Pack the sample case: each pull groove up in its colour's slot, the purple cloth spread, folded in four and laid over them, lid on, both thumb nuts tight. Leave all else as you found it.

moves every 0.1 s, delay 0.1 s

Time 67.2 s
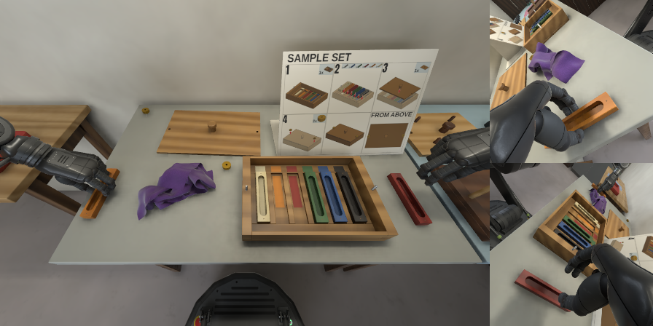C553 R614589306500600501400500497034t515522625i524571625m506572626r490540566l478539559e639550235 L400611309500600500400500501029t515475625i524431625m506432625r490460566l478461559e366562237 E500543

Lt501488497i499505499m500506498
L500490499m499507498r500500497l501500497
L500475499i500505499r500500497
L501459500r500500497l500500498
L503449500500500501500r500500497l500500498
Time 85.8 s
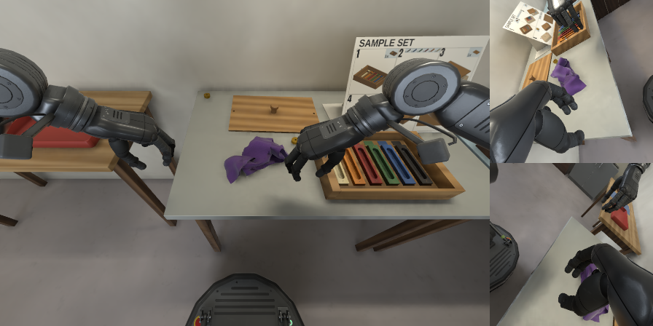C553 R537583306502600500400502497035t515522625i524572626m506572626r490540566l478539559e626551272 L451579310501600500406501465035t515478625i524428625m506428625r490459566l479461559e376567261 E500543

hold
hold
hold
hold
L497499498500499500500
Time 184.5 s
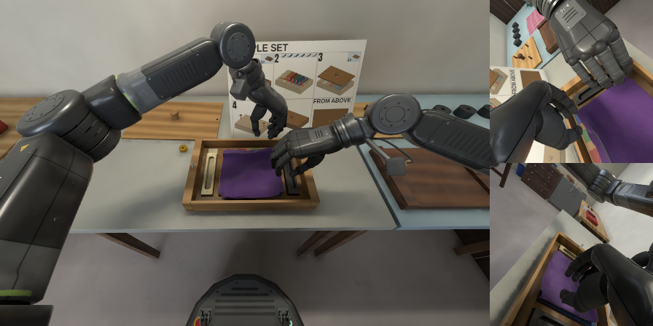C553 R527588312475597499403475499021t515529624i521565625m504565625r488565622l472567610e625555271 L510584339490600501400490498020t515471624i521436626m504435625r487435622l473433609e426552303 E500543

R500485499500500485500 L442496498499500495500e449507483
R509487499500499487500 L439498498499500496500
R521489500500499489500 L438499498500500497500
R533493499500500492500 L438499498500500497500
R539496499500500493500e513494481 L438499499500500497500
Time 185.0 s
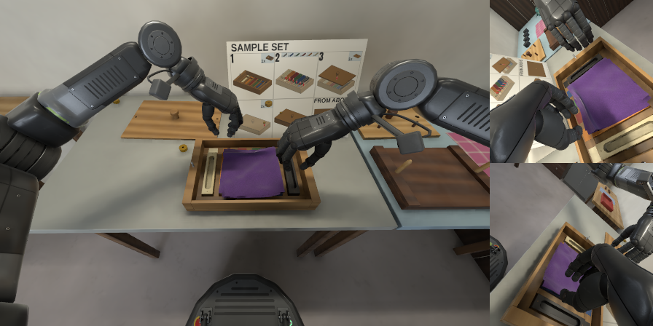C553 R533583312494600499400494498021t515529624i521565625m504565625r488565622l472567610e623548274 L484583338497600501400497498020t515471624i521436626m504435625r487435622l473433609e406555295 E500543

R532499499500500494500 L452499499
R517499500 L474499499499500499500
hold
hold
R500499499
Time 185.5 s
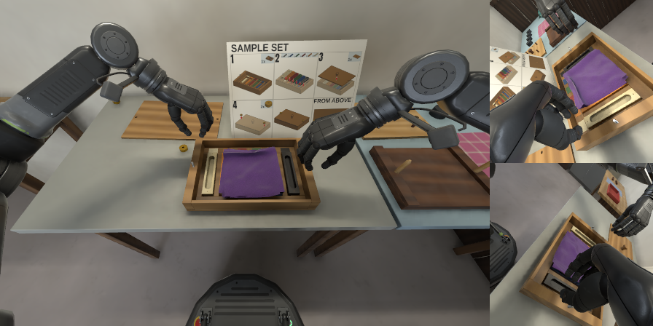C553 R543583312500600499400500498021t515529624i521565625m504565625r488565622l472567610e627547268 L468583338500600500400500498020t515471624i521436626m504435625r487435622l473433609e394557287 E500543

hold
hold
hold
R499499498 L500499499
hold
hold
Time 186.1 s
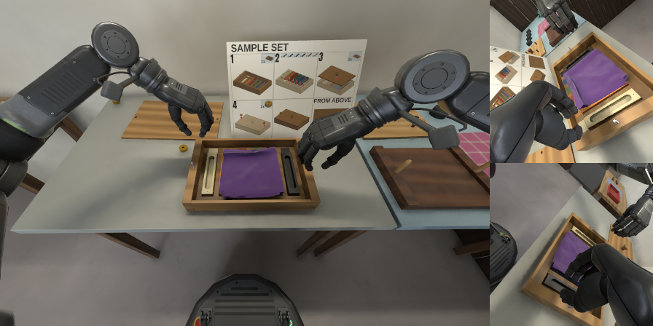C553 R543583312500600499400500498021t515529624i521565625m504565625r488565622l472567610e627547268 L468583338500600500400500498020t515471624i521436626m504435625r487435622l473433609e394557287 E500543

hold
R518497498501505500500 L489499516502488500500t500506500i500494500m500494500r500494500l500494500
R537495497501510500500 L477500534503476500500t500512500i500489500m500489500r500489500l500488500e492494494
R549494495500513500500 L470501545504468501500t500511500i500489500m500489500r500489500l500489500
R548494495500513500500 L471501544504468501500t500507500
R548494496500513500500 L471501545504468501500
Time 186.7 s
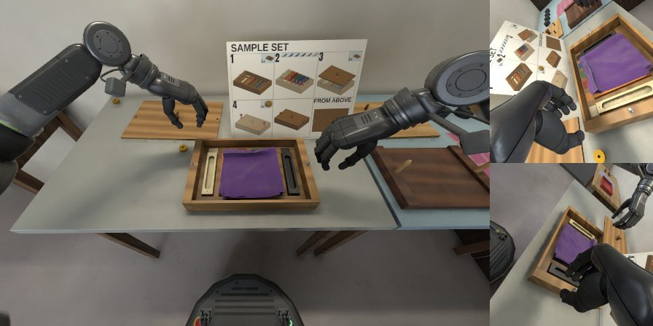C553 R557581311500600500401500511021t515529624i521565625m504565625r488565622l472567610e634548254 L460583351499600503405500467042t515481624i521425626m504424625r487424622l473422610e392555285 E500543

R548494497500513500500 L470502545504468500500
R548495496500513500500 L471502545505468501500
R545495496500513499500 L471501545505468501500
R529496497500508499500 L471501545504468501500e511492509
R512497498 L471503545504468501500
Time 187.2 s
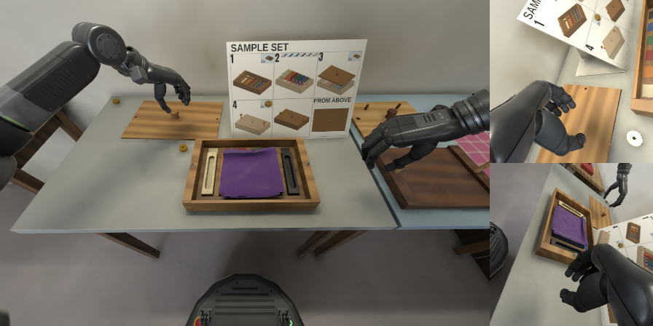C553 R579579309500600500405499531021t515529624i521565625m504565625r488565622l472567610e638549239 L446584372495600507432502427045t515483624i521423626m504423625r487423622l473421609e393554287 E500543

L473510542504471501500
L477519536504475501500
L484530524503484501500
L491535512
L496527504
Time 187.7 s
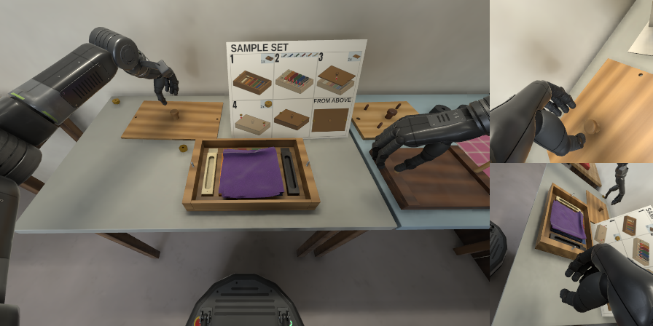C553 R582579309500600500406500534021t515529624i521565625m504565625r488565622l472567610e639549237 L434593391490599509471506404045t515483624i521423626m504423625r487423622l473421609e401556292 E500543

L499511501
R499499499
hold
hold
hold
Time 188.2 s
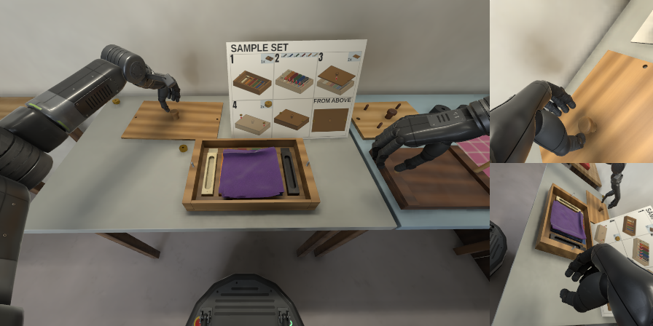C553 R582579309500600500406500534021t515529624i521565625m504565625r488565622l472567610e639549237 L434598392490599509471506404045t515483624i521423626m504423625r487423622l473421609e401557292 E500543

hold
R499499500
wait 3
L499507499
L499515499
L499520499
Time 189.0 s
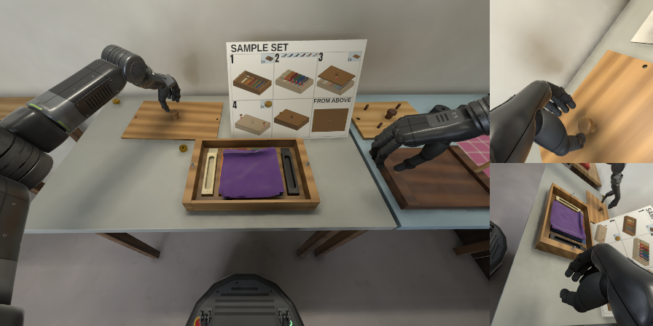C553 R582579310500600500406500534021t515529624i521565625m504565625r488565622l472567610e639549237 L434599392490599510471506404045t515483624i521423626m504423625r487423622l473421609e401558292 E500543

L499519499500500499500
L499519499
L499519499e501506499
L499511499
hold
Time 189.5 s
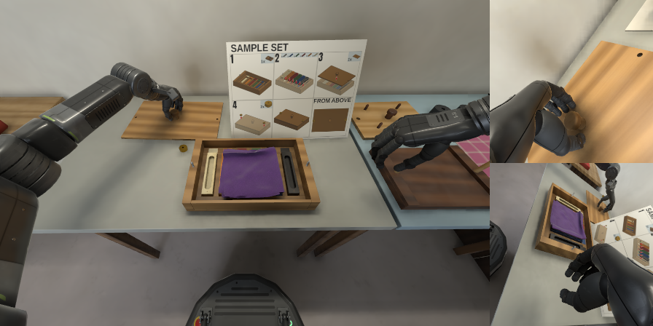C553 R582579309500600500406500534021t515529624i521565625m504565625r488565622l472567610e639549237 L433610392491599509471506404045t515483624i521423626m504423625r487423622l473421609e402562292 E500543

hold
L500499499t500497500i500504500m500503500r500503500l500502500
Lt500495500i500506500m500505500r500505500l500504500
Lt500495500i500506500m500505500r500505500
Lt500496500i500506500m500505500r500506500l500504500
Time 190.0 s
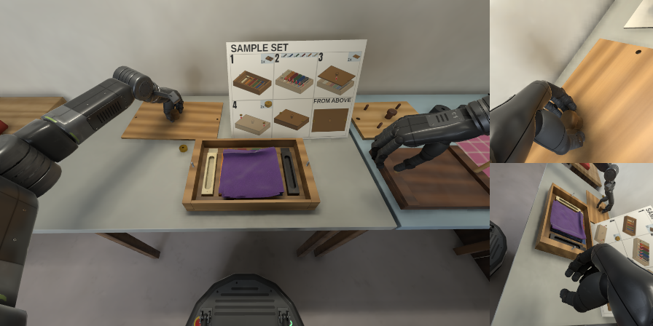C553 R582579310500600500406500534021t515529624i521565625m504565625r488565622l472567610e639549237 L433611392491599509471506404037t515480624i521428626m504427625r487426622l473424609e402562292 E500543

Lt500497500i500506500m500505500r500506500l500504500
Lt500497500i500506500m500505500r500506500l500504500
Lt500496500i500506500m500505500r500506500l500504500
Lt500496500i500506500m500505500r500506500l500505500
Lt500496500i500506500m500505500r500506500l500505500
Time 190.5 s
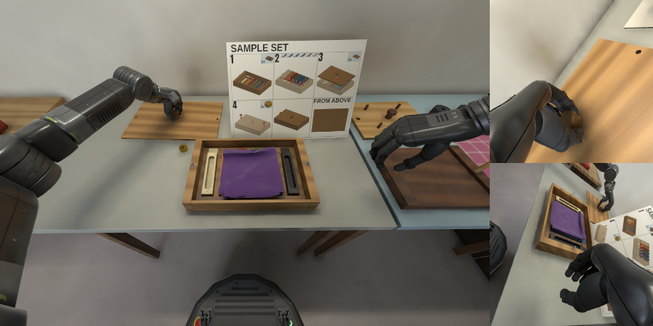C553 R582579310500600500406500534021t515529624i521565625m504565625r488565622l472567610e639549237 L433611392491599509471506404024t515474624i521437626m504434625r487436622l473430609e402562292 E500543

Lt500496500i500501499m500505500r500506500l500505500
Lt500496500m500505500r500506500l500506500
Lt499500500i500502499m500501500r500505500l500506500
Lt500496499i500506499m500501499l500507500
Lt500492498i499508499m500502498
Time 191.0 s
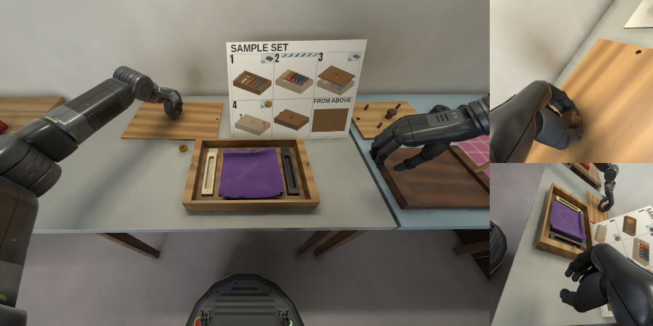C553 R582579309500600500406500534021t515529624i521565625m504565625r488565622l472567610e639549237 L434611392491599509471506404018t515472624i521439625m504438626r487445622l473440610e402562292 E500543

hold
Lt500491498m500503499r500501500l500502500
hold
Lt501491498i500507498
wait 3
L499496499t501490498
L499492499
L499482499t501490497
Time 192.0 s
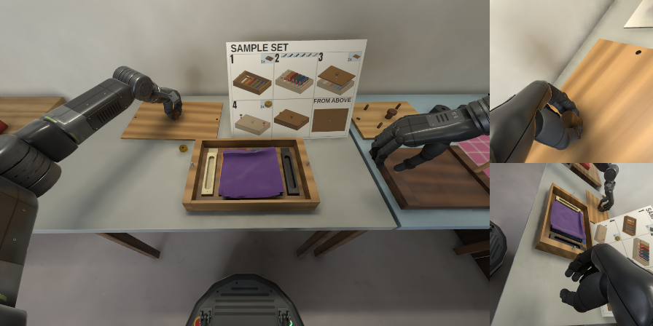C553 R582579309500600500406500534021t515529624i521565625m504565625r488565622l472567610e639549237 L433611392491599509471506404016t515471624i521440626m504439625r487446622l473444610e402562292 E500543

L500471499t501489496i499508497m500504498
L500462499t501489497
L501460498
L500459495
L500461489
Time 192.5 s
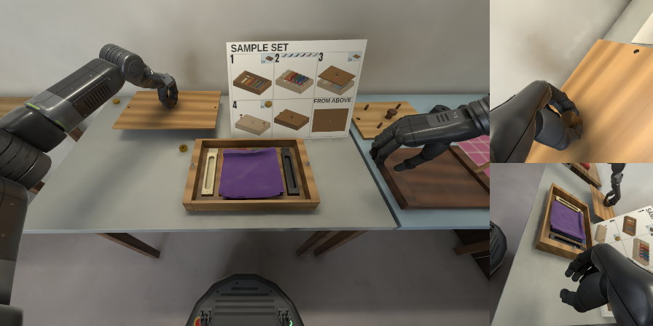C553 R582579309500600500406500534021t515529624i521565625m504565625r488565622l472567610e639549237 L433596392491599510471507404016t515470624i521440626m504439625r487446622l473444610e401557292 E500543

L500469475e481486487
L500481461500499500500
L499492451
L499496448
L500499447
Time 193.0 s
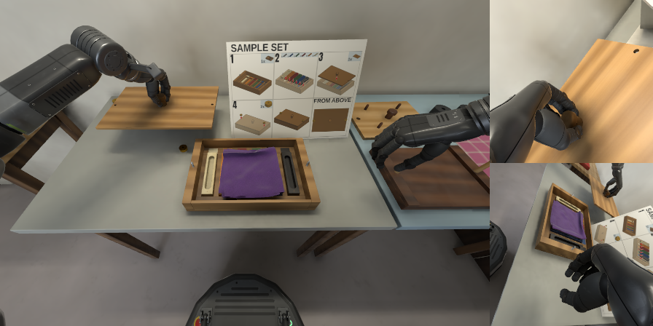C553 R582579309500600500406500534021t515529624i521565625m504565625r488565622l472567610e639549237 L434586373490599510472507404016t515470624i521440626m504439625r487446622l473444610e388553281 E500543

L501499447
L501499447499499500500e476498470
L500499447e478496470
L500498448e480496470
L502499448e482498470
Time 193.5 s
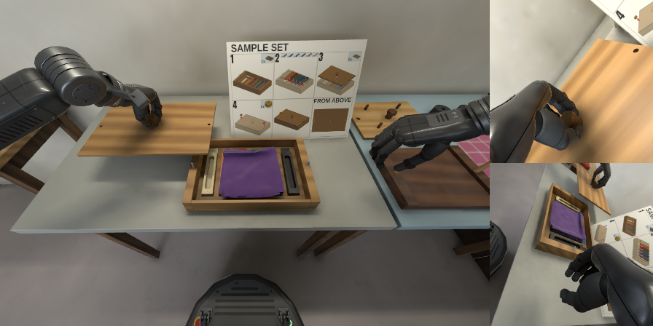C553 R582579309500600500406500534021t515529624i521565625m504565625r488565622l472567610e639549237 L434586348490599510473507404016t515470624i521440626m504439625r487446622l473444610e376552266 E500543

L512498452
L523498457
L536499470499499500500
L546499483
L551498492
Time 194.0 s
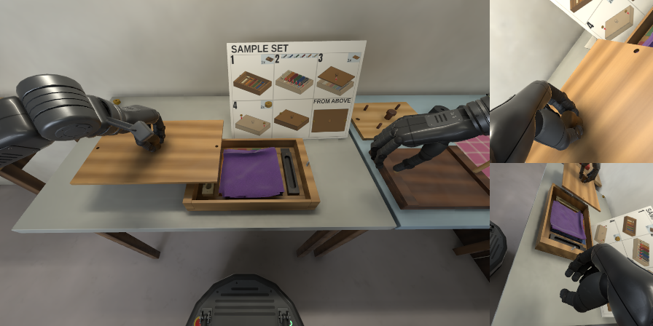C553 R582579310500600500406500534021t515529624i521565625m504565625r488565622l472567610e639549238 L444586331490599510474507404016t515470624i521440626m504439625r487446622l473444610e374552263 E500543

L553498494e531497544
L551498494e534496542
L552498494e540496542
L551498494e543498539
L551498495500499500500e545497536
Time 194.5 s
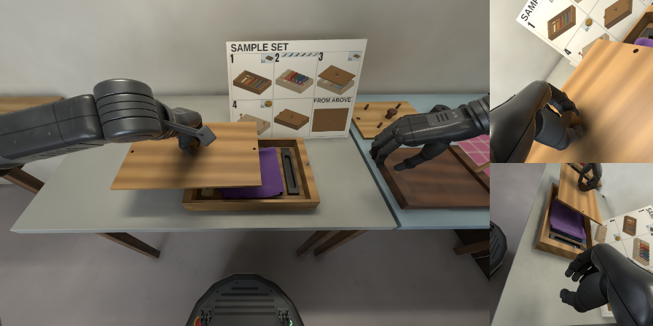C553 R582579310500600500406500534021t515529624i521565625m504565625r488565622l472567610e639549237 L470586328490599509474506404016t515470624i521440626m504439625r487446622l473444610e389551283 E500543

L550498495e546497532
L551497495e548497529
L551498494e551497526
L549499494501500499500e550497521
L539503495
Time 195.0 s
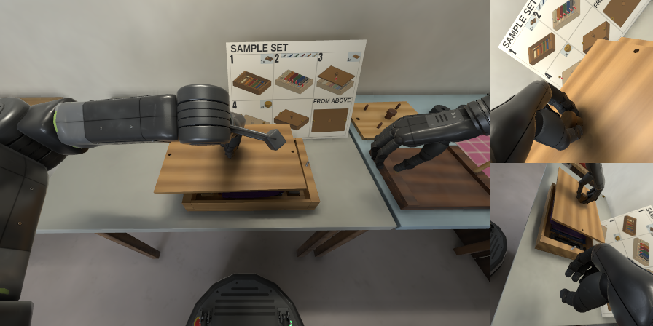C553 R582579310500600500406500534021t515529624i521565625m504565625r488565622l472567610e638549237 L496586326490599509475506403016t515470624i521440626m504439625r487446622l473444610e413550299 E500543

L526507496
L513506497
hold
hold
L499498499500500500500
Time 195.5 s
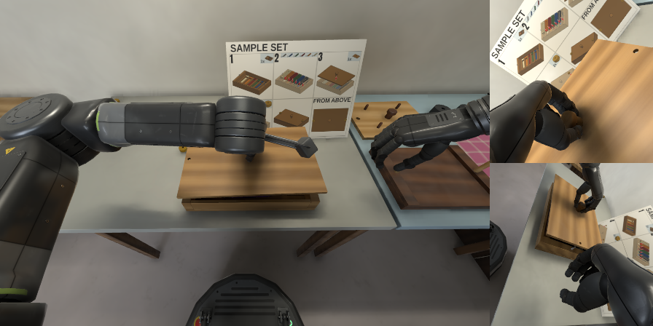C553 R581579310500600500406500534021t515529624i521565625m504565625r488565622l472567610e638549237 L505589326490599509475507403016t515470624i521440626m504439625r487446622l473444610e425551303 E500543

hold
L499499499
L499501499
L499503499501501501500
L500504499t499489497
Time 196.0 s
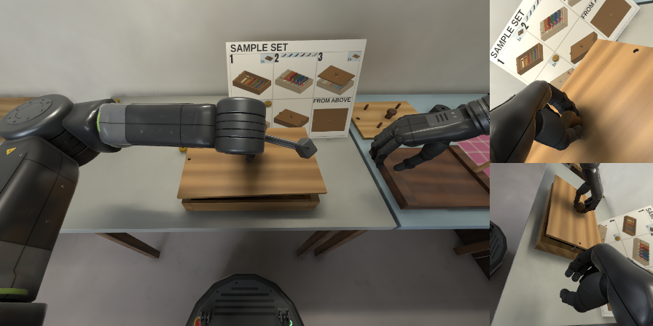C553 R581579310500600500406500534021t515529624i521565625m504565625r488565622l472567610e638549237 L505590326490599510475507403016t515470624i521440626m504439625r487446622l473444610e425552303 E500543

L500503499501501501500
L499503499
L499503499500501500500
L499504499
L499504499
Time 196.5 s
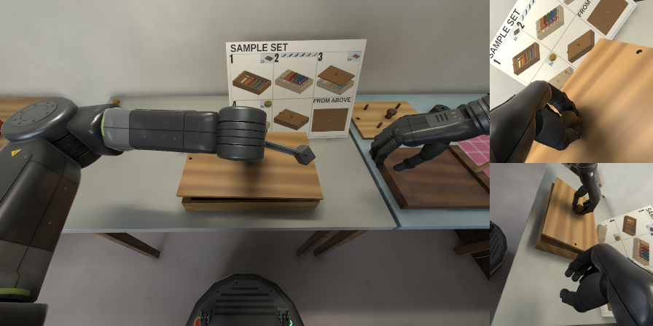C553 R581579310500600500406500534021t515529624i521565625m504565625r488565622l472567610e638549237 L506592326489599510473507404016t514470624i521440626m503439625r487446622l473444610e425553303 E500543

L499504499
L499504499t502489497m501504499
hold
hold
hold
L499500500
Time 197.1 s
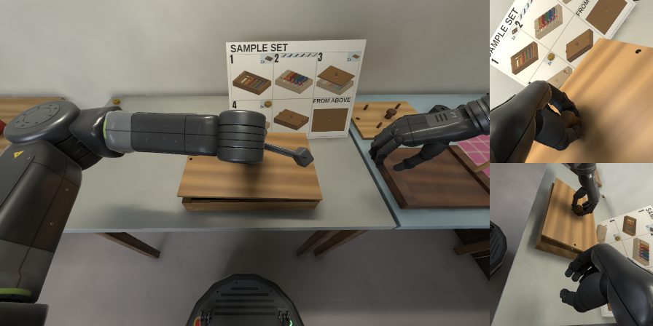C553 R581579310500600500406500534021t515529624i521565625m504565625r488565622l472567610e638549238 L506594326489599510473507404015t514470624i521441625m504439625r487446622l473444610e425554303 E500543

L499497499
L499494499
L499492499
L499490499
L499490499
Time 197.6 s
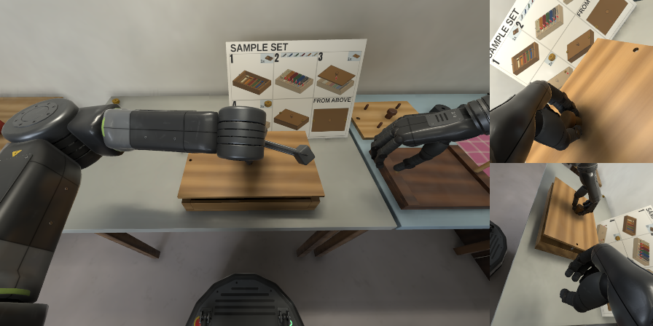C553 R581579310500600500406500534021t515529624i521565625m504565625r488565622l472567610e638549237 L506592326489599510473507404015t515470624i521441625m504439626r487446622l473444610e425553303 E500543

L499493499
L499496499
hold
hold
hold
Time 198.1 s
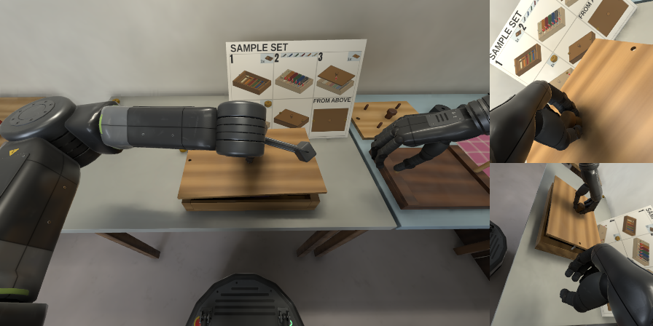C553 R581579310500600500406500534021t515529624i521565625m504565625r488565622l472567610e638549237 L506590326489599510473507404015t515470624i521441625m504439626r487446622l473444610e425552303 E500543

hold
hold
hold
L499499499501500501500
L499500499502501502500
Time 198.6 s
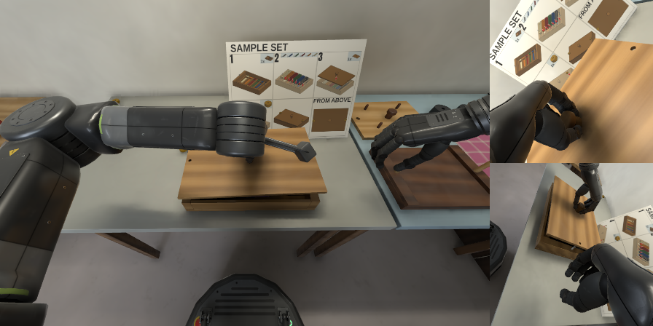C553 R581579310500600500406500534021t515529624i521565625m504565625r488565622l472567610e638549237 L505591326489599510473507404015t515470624i521441625m504439626r487446622l473444610e425552303 E500543

L500501499502501502500
L500501499501501502500
L500502499501500502500
L499502499501500502500
L500503498t502490497i499506498m500505497
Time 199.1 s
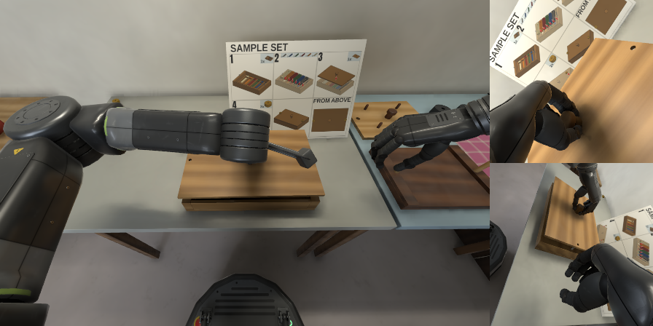C553 R581579310500600500406500534021t515529624i521565625m504565625r488565622l472567610e638549237 L506592326486598513472508404015t515470624i521441625m504439626r487446622l473444610e426552303 E500543

L499504498
L499504499e500500500
L499504499
L499504499500500500500
hold
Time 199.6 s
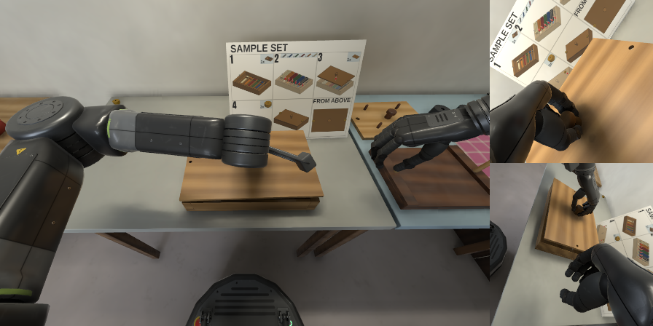C553 R581579310500600500406500534021t515529624i521565625m504565625r488565622l472567610e638549238 L506594326485598513472509405015t515470624i520441625m504440625r487446622l473444610e426552304 E500543

hold
L499501499
L499498499
L499495499
L499493499
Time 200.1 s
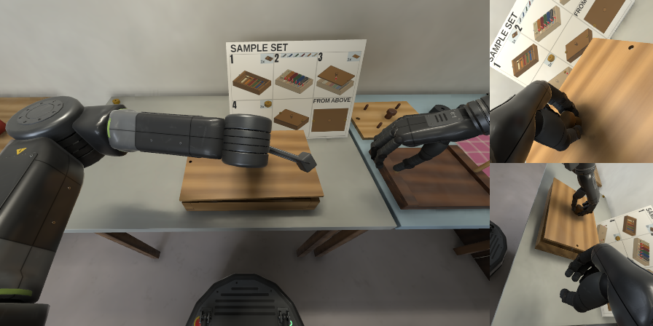C553 R581579310500600500406500534021t515529624i521565625m504565625r488565622l472567610e638549238 L506593326485598513472508404015t515470624i520441625m504440625r487446622l473444610e426552304 E500543

L499490499
L499490499
L499492499
hold
hold
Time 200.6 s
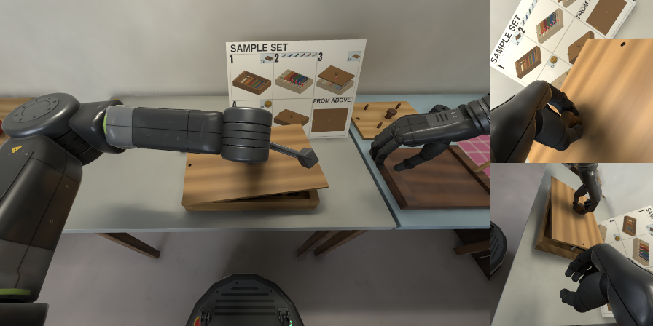C553 R581579310500600500406500534021t515529624i521565625m504565625r488565622l472567610e638549237 L506591326485598513472509404015t517470624i520441625m504440625r487446622l473444610e426551304 E500543

Lt499489498m500503499
hold
L499498499500501500500
L499499499500502501500
L500499499500503502500
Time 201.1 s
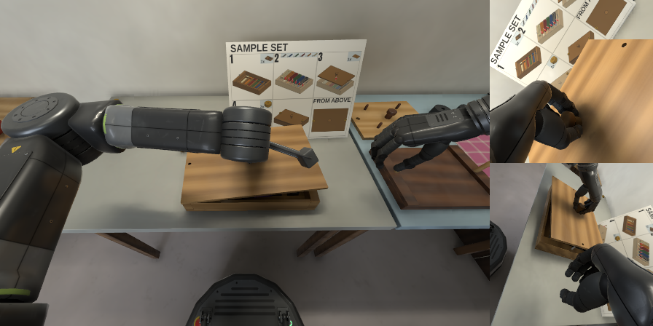C553 R581579310500600500406500534021t515529624i521565625m504565625r488565622l472567610e638549237 L506591326485598513470508405015t516470624i520441625m503439625r487446622l473444610e426551304 E500543

L500499499500504502500
L500499499500504502500
L499499499500504501500
L499499499500504501500
L499499499500504501500
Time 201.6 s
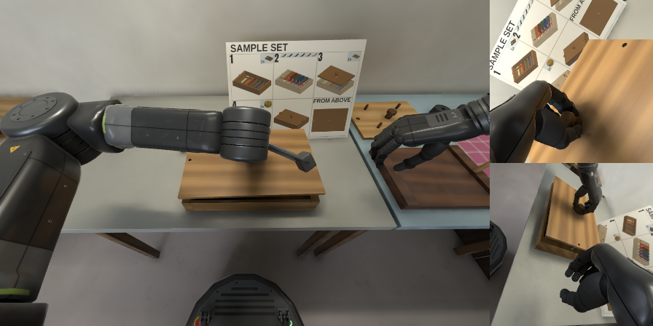C553 R581579310500600500406500534021t515529624i521565625m504565625r488565622l472567610e638549237 L506591326483598514464507407015t516470624i520441625m503439625r487446622l473444610e426551303 E500543

L499499499500503502500
hold
hold
L500498499501499499500
L499499498
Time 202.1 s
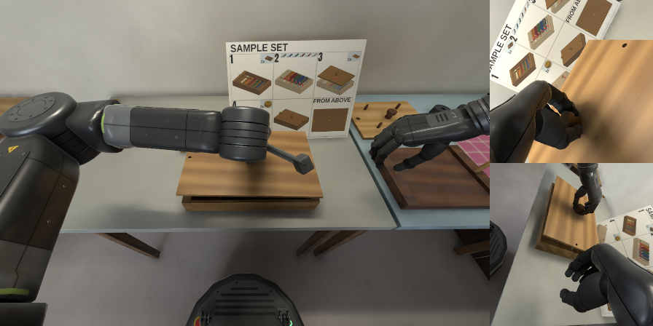C553 R581579310500600500406500534021t515529624i521565625m504565625r488565622l472567610e638549237 L506592326482597515462507408015t516470624i520441625m503439625r487446622l473444610e426550303 E500543

L499501497501499499500t499490497i500506499m501505498
L499502498500499499500
L499502499500499499500
L499502499
L499503499
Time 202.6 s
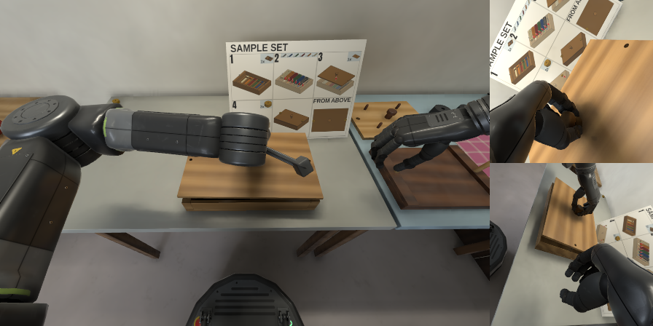C553 R581579310500600500406500534021t515529624i521565625m504565625r488565622l472567610e638549237 L506593326483597515463508407015t515470624i521441626m504439625r487446622l473444610e425552303 E500543

L499504499
L499504499
hold
hold
L498501500
L498498500
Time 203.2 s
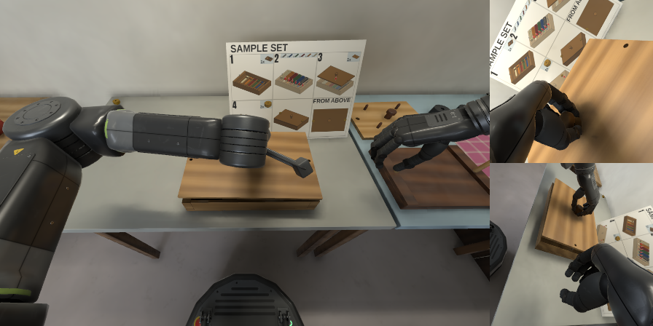C553 R581579310500600500406500534021t515529624i521565625m504565625r488565622l472567610e638549238 L506594326483597515463508407014t514470624i521442626m504439625r487446622l473444610e425552304 E500543

L498495499e501494500
L499493499
L499490499
L500490499
hold
